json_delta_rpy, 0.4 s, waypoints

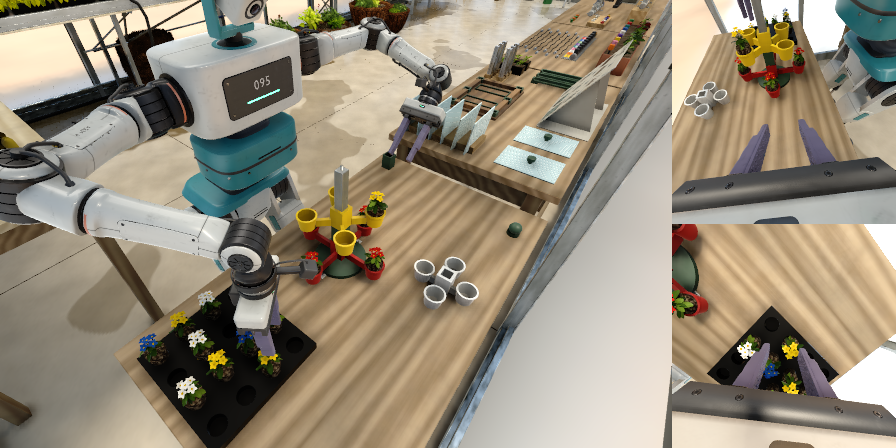R 483 -330 138, 0 1 -100, 60 -80 0, 53. L 360 335 175, 0 -71 -71, -100 0 0, 54. Base. Camera 787 -501 749, -46 56 -69, 77 64 0

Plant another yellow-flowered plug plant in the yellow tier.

{"right": {"position": {"x": 1.2, "y": -21.2, "z": -11.6}, "rotation": {"roll": -0.5, "pitch": -0.2, "yaw": -6.8}}, "left": {"position": {"x": 0.0, "y": -0.1, "z": 0.0}, "rotation": {"roll": 0.2, "pitch": 0.4, "yaw": -0.4}}, "base": {"forward": -0.2, "left": 0.0, "turn_left": 0.0}}
